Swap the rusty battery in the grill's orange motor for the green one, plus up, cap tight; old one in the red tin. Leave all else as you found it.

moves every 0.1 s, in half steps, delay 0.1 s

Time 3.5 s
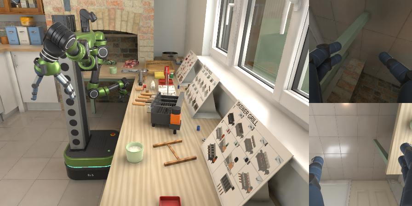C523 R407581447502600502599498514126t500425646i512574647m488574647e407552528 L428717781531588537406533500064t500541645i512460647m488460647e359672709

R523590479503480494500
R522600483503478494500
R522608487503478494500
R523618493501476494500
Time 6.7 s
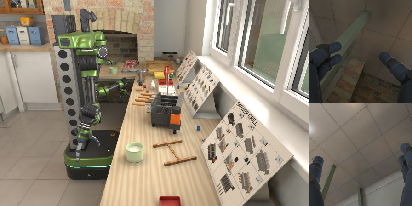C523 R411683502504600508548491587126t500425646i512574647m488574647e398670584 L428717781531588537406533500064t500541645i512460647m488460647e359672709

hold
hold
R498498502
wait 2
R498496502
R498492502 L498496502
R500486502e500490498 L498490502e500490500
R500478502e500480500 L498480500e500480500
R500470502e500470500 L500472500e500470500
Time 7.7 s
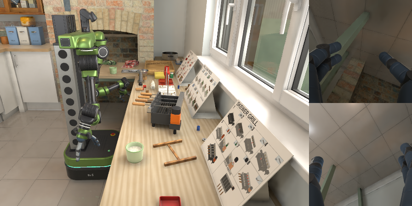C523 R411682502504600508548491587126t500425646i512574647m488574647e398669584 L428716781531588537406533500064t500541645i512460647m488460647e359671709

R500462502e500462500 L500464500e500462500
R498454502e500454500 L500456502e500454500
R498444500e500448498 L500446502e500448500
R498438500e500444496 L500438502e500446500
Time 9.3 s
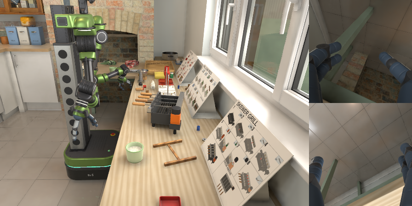C523 R411647502504600508548491587126t500425646i512574647m488574647e398636583 L428682781531588537406533500064t500541645i512460647m488460647e359638709

R498444502e500444500 L500446502e500444500
R498446502e500444502 L500448502e500444500
R500442502e500444500 L500444502e500444500
R500442502e500444500 L498444502e500444500
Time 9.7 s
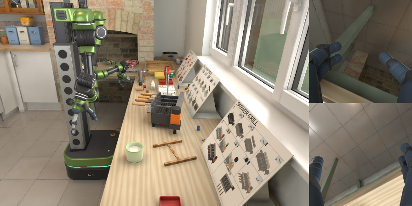C523 R411639502504600508548491587126t500425646i512574647m488574647e398627583 L428673781531588537406533500064t500541645i512460647m488460647e359629709

R500442502e500444500 L498444502e500444500
R498444502e500444500 L498446502e500444500
R498442502e500444500 L500444500e500444500
R498442502e500444500 L500444500e500444500
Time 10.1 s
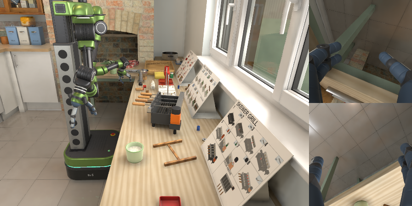C523 R411631502504600508548491587126t500425646i512574647m488574647e398620583 L428665781531588537406533500064t500541645i512460647m488460647e359622709

R500442502e500444500 L500446500e500444500
R500442502e500444498 L500444502e500444500
R500444502e500444500 L498446502e500444500
R498442502e500444498 L498442502e500444500
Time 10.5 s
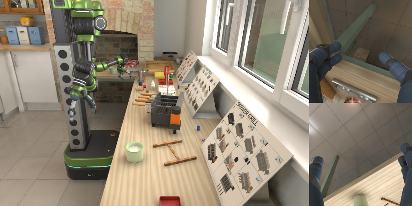C523 R411620502504600508548491587126t500425646i512574647m488574647e398608583 L428655781531588537406533500064t500541645i512460647m488460647e359611709

R498444502e500444500 L498446502e500444500
R498442502e500444500 L500444502e500444500
R498442502e500444500 L500446502e500444500
R500442502e500444500 L500444502e500444500
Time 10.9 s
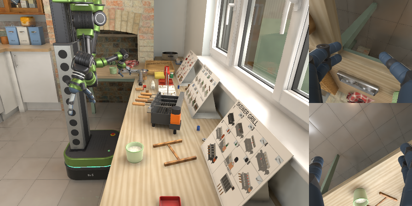C523 R411613502504600508548491587126t500425646i512574647m488574647e398602583 L428647781531588537406533500064t500541645i512460647m488460647e359604709

R500444502e500444500 L498446502e500444500
R500444502e500444500 L498444502e500444500
R498444502e500444500 L498444502e500444500
R498442502e500444500 L500444502e500444500
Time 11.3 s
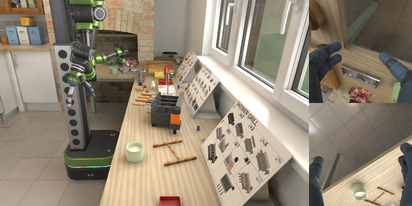C523 R411602502504600508548491587126t500425646i512574647m488574647e398590584 L428637781531588537406533500064t500541645i512460647m488460647e359592709

R498442502e500444500 L500444502e500444500
R498442502e500444498 L500444500e500444500
R498442502e500444498 L498446500e500444500
R498444502e500444500 L498448502e500444500
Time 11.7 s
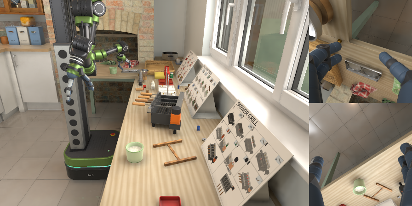C523 R411593502504600508548491587126t500425646i512574647m488574647e398581583 L428628781531588537406533500064t500541645i512460647m488460647e359583709

R500448502e500444502 L498452502e500444500
R500456502e499446506 L500458502e498444500
R500464502e499456506 L500464502e498454500
R498474502e500468504 L498474502e500468500
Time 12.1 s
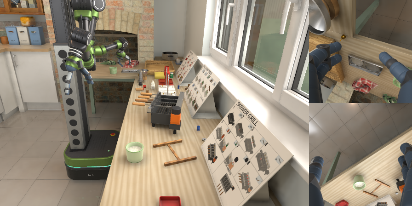C523 R411586502504600508548491587126t500425646i512574647m488574647e398573584 L428620781531588537406533500064t500541645i512460647m488460647e359575709

R498482502e500482500 L498482502e500482500
hold
hold
hold
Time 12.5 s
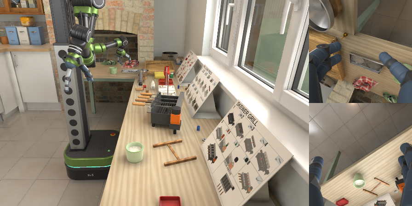C523 R411583502504600508548491587126t500425646i512574647m488574647e398571584 L428618781531588537406533500064t500541645i512460647m488460647e359572709

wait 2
R500492502e500494500 L500494502e500494500
R500480502e500482500 L500482502e500482500
R498464502e500466500 L498466502e500466500
R498448502e500452498 L498450502e500454500
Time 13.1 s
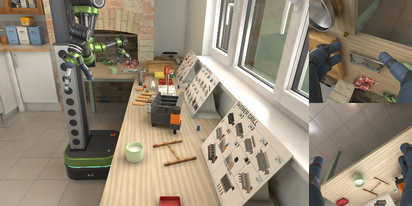C523 R411581502504600508548491587126t500425646i512574647m488574647e398568584 L428616781531588537406533500064t500541645i512460647m488460647e359570709

R498434502e501444494 L498436502e500446500
R498430502e501442494 L498434502e500444500
R498434502e500442496 L500438502e500444500
R498440502e500444498 L500442502e500444500
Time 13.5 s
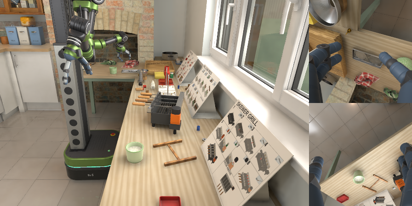C523 R411572502504600508548491587126t500425646i512574647m488574647e398559583 L428606781531588537406533500064t500541645i512460647m488460647e359561709

R500442502e500444500 L500444502e500444500
R500442502e500444500 L498444502e500444500
R500444502e500444500 L498446502e500444500
R498444502e500444500 L498446502e500444500
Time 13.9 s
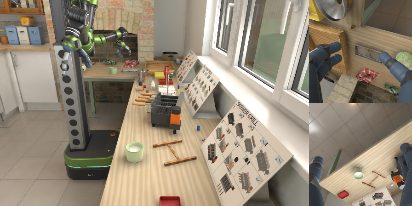C523 R411563502504600508548491587126t500425646i512574647m488574647e398553583 L428598781531588537406533500064t500541645i512460647m488460647e359555709

R498442502e500444500 L498444502e500444500
R498442502e500444500 L500444502e500444500
R498450502e500446504 L500452502e498444500
R498464502e497454506 L500466502e498452500
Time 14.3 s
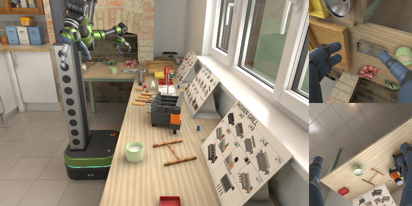C523 R411553502504600508548491587126t500425646i512574647m488574647e398541583 L428588781531588537406533500064t500541645i512460647m488460647e359543709

hold
hold
hold
hold
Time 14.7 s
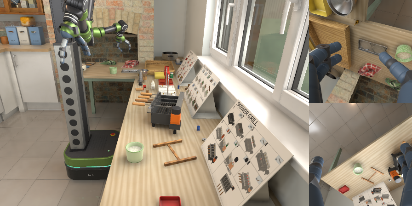C523 R411550502504600508548491587126t500425646i512574647m488574647e398538584 L428585781531588537406533500064t500541645i512460647m488460647e359540709

hold
B500498500
B501494499
B503488499
B504483498
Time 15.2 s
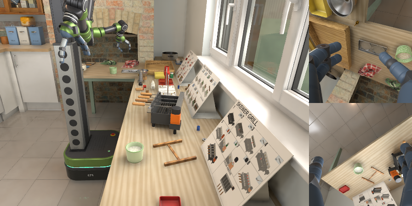C523 R411550501504600507548492587126t500425646i512574647m488574647e398538582 L429585779531588536406533500064t500541645i512460647m488460647e360540707

B505477498
B506472497
B507467497
R500500498 B508463496
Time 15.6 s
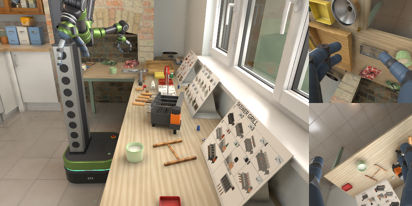C523 R413550490504600507549492587126t500425646i512574647m488574647e400538574 L432585769531588536406533501064t500541645i512460647m488460647e362540699

B509459496
B510456496
B511452495
B511448494
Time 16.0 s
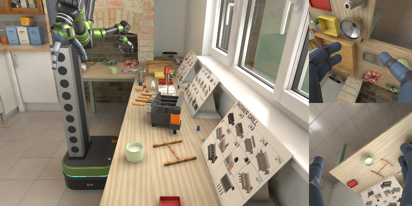C523 R417550469504600507550491586126t500425646i512574647m488574647e405538551 L440585747532588536406533502064t500541645i512460647m488460647e369540677

B512444494
B512442495
L498498498 B513439494
B513438494
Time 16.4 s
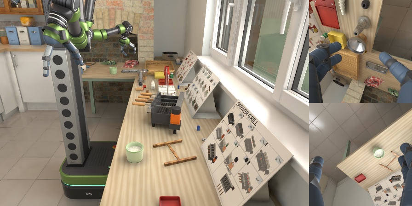C523 R420550443504600507551491585126t500425646i512574647m488574647e410538525 L448585720532588535406533504064t500541645i512460647m488460647e376540652

B514436493
B514436493
B514435493
B514435494
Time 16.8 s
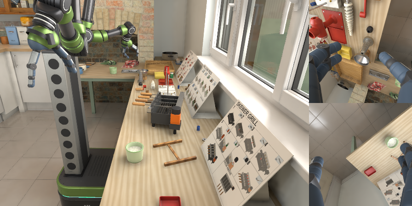C523 R423550417505600507553491584126t500425646i512574647m488574647e413538504 L456585694533588535406533505064t500541645i512460647m488460647e382540631

B514435494
B514436494
B514437494
B513439494
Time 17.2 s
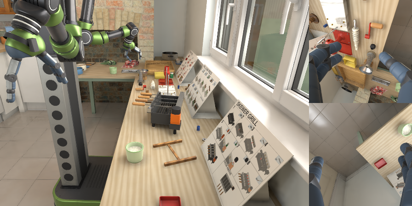C523 R426550385505600507555491583126t500425646i512574647m488574647e419538468 L465585661534588534406533507064t500541645i512460647m488460647e390540596

B513441494
B512443494
B512446494
B511449495
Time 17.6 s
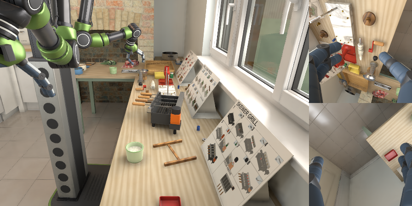C523 R428550359505600507556491582126t500425646i512574647m488574647e423538442 L472585635534588534406533509064t500541645i512460647m488460647e396540570

B510453495
B509457496
B508461496
B507466497
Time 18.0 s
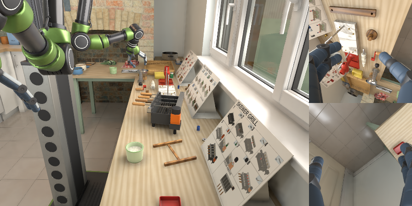C523 R430550341505600507557491582126t500425646i512574647m488574647e424538427 L477585616535588533406533510064t500541645i512460647m488460647e399540555

B506471497
B506475497
B505480498
B503486499
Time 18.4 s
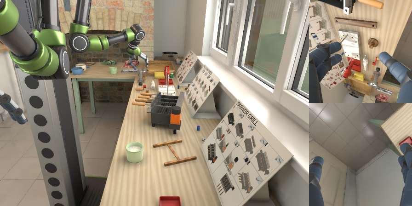C523 R430550328505600507558491581126t500425646i512574647m488574647e426538411 L480585602535588533406533511064t500541645i512460647m488460647e403540540

B502491499
hold
hold
hold
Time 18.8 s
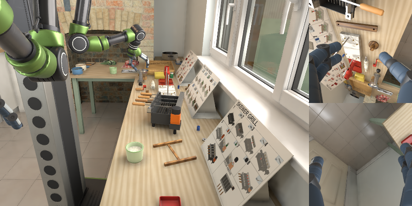C523 R430550326505600507558491581126t500425646i512574647m488574647e426538409 L480585600535588533406533511064t500541645i512460647m488460647e403540538

R510498520500494500500t500507500i500493500m500493500 L506502490502512506500
R526500536500486500500t500512500i500488500m500488500 L516504472506524512500
R550500564500474500500t500511500i500489500m500489500 L530508448512544522500
R570500590500464500500t500511499i500490499m500490499 L540512434516560528500
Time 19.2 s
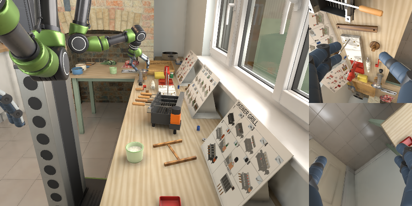C523 R432550329505600507555491583114t500434646i512565647m488565647e427538411 L482585598534588532406529519064t500541645i512460647m488460647e402540539

R586498612500456500500t500511500i500489500m500489500 L548516422518576534500
R594498626500454500500t500511500i500489500m500489500 L554518414518584536500
R596498630500452500500t500512500i500488500m500488500 L556518410516588536500
R596498630502450498500t500511500i500489500m500489500 L558518406516590536500
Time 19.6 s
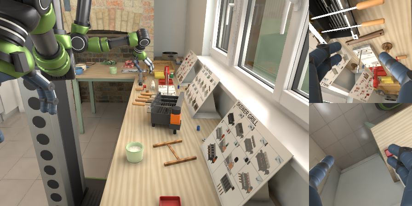C523 R448550349502600507531492595086t500448646i512551647m488551647e427543427 L491588583529592527422506563064t500541645i512460647m488460647e403541550

R594500630502450498500t500511500i500489500m500489500 L556518406514592534500
R594502630502450498500t500512500i500488500m500488500 L556516404514592534500
R590510634502448498500t500501500i500499500m500499500 L556516404512594532500
R586516636502448498500t500510498i500492499m500492499 L556516404510594530500
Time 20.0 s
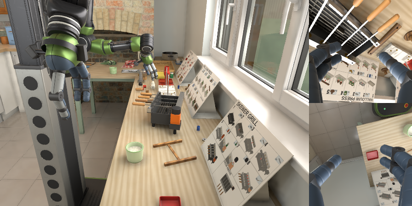C523 R464550370500600508503492600062t500460646i512539647m488539647e423544439 L500591567523595522464487593064t500541645i512460647m488460647e409542555

R578526640502446498500t500503500i500497500m500497500 L556518406508594530500
R570534642502446498500t500510499i500492499m500492499 L556518406506594528500
R562546642502448498500t500522495i500482497m500482497 L556516406506596526500
R554554642502448500500t500506499i500495499m500495499 L556516404504596524500
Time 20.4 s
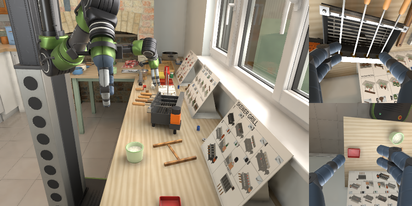C523 R476556392497600507473492596044t500470644i512531646m488531646e413543447 L510594552516597516518481597064t500541645i512460647m488460647e416543556

R544564642502448500500t500495501i500503501m500503501 L556516404502596524500
R536572640502448498500 L556516404500596522500
R530578640502448498500 L556516404498598520500
R528580640502450498500i500502500m500502500 L556516404498598518500
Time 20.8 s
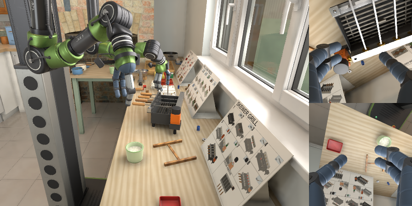C523 R483565412495600506450492586049t500467645i512533647m488533647e403542448 L518597538510599511562485577064t500541645i512460647m488460647e421544554

R526582640502450498500 L556516406496598516500
R526582640502450498500 L558516406494596514500
R526582640504450498500 L554516410492592514500
R526582638504450500500 L550514418492586512500
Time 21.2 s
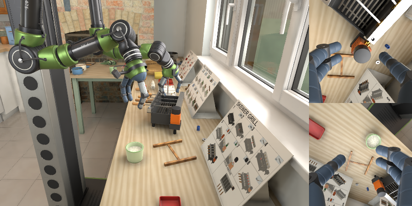C523 R488579437493600504426492566051t500465645i512534646m488534646e394540439 L528600520503600505596495527064t500541645i512460647m488460647e431544550

R526578634502452500500 L542510434492570508500
R524572624502456500500 L532506452492552504500
R518558602502464498500 L518504472494530502500
R512544576502474498500
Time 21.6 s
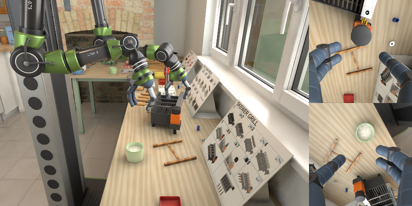C523 R492590454492600503413491548051t500465645i512534646m488534646e398541434 L534602511500600501600500496064t500541645i512460647m488460647e437543547

R506526546502484498500 L500500496498506500500
hold
hold
L498498500
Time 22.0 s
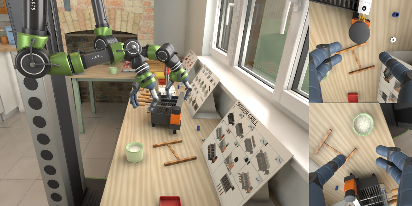C523 R493594462492600503408492539051t500465645i512534646m488534646e402541433 L534602510500600500600500491064t500541645i512460647m488460647e438543547

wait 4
R498500500 L496498500
hold
hold
hold
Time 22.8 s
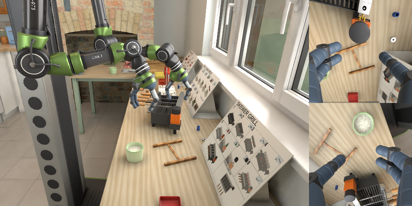C523 R493595462492600503408492539051t500465645i512534646m488534646e402541433 L534602510500600500600500491064t500541645i512460647m488460647e437543547

L496516508500498500500
L494536518500496500500t500495500i500504500m500504500
L494556526t500498500i500502500m500502500
L494564528500496500500t500493499i500505499m500505499
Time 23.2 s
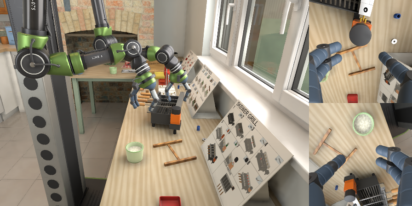C523 R493595462492600503408492539051t500465645i512534646m488534646e402541433 L534606512500600500600500493059t500538645i512462647m488462647e437543547

L496566524500496500500t500501500i500501500m500501500
L496562516i500499500m500499500
L498554508
L498546502i500499500m500499500
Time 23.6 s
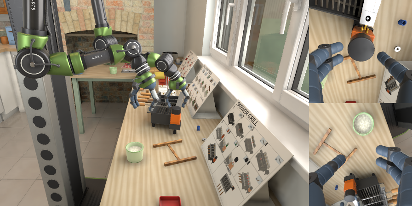C523 R493595462492600503408492539051t500465645i512534646m488534646e402541433 L533617515499600500600501494059t500539645i512462646m488462646e437543548

L498532500
hold
hold
Lt500496500i500504500m500504500
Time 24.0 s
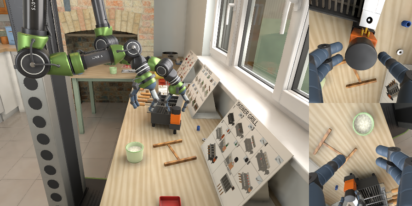C523 R493595462492600503408492539051t500465645i512534646m488534646e402541433 L533621515500600500600500494060t500539645i512462646m488462646e438543547

Lt500488500i500512500m500512500
Lt500488500
Lt500494499i500505499m500505499
Lt500487496i500509498m500508498
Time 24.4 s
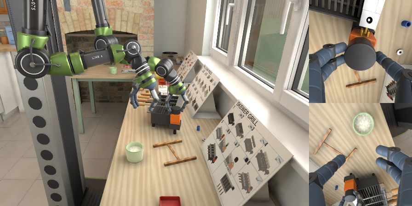C523 R493595462492600503408492539051t500465645i512534646m488534646e402541433 L533621515500600500600500494045t500532646i512470647m488470647e438543547

Lt500477491i500516495m500515495
L498498500500498500500t500475491i500519495m500517495
L498498500500488498500t500474491i500522494m500521494
L498496500500478498500t500476492i500523494
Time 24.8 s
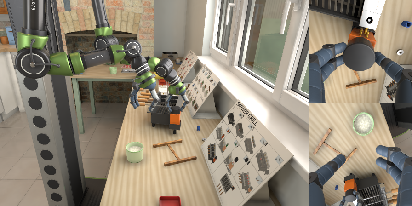C523 R493595462492600503408492539051t500465645i512534646m488534646e402541433 L533621515499600500600501495042t500529644i512470646m488470646e438543547

L498496500500468498500
L498498500500466500500
L498498500500474500500
hold
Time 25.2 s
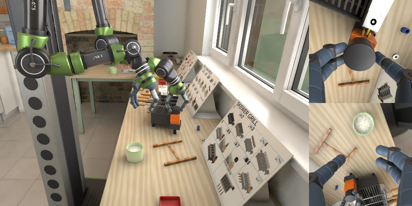C523 R493595462492600503408492539051t500465645i512534646m488534646e402541433 L533621515500600500599500512041t500529644i512470646m488471646e439543546

hold
hold
hold
L496498502500454500500
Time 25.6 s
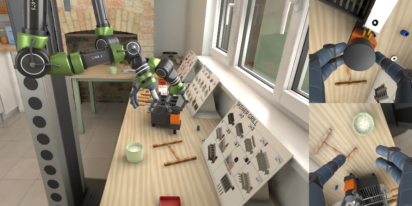C523 R493595462492600503408492539051t500465645i512534646m488534646e402541433 L533621515500600500599500514041t500529644i512470646m488471646e439543546

L496498502500408500500
L496498502500372500500
L496498502500356500500
L496498502502350500500
